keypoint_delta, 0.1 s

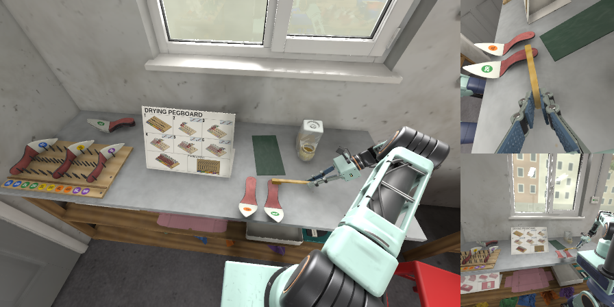R 362 718 458, -76 65 -6, 9 21 97, 13. Base. Head 6 49. Camera 756, 0 75 66, 100 0 0

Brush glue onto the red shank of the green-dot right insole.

R515500498499502505499500496 B500500500 E499500
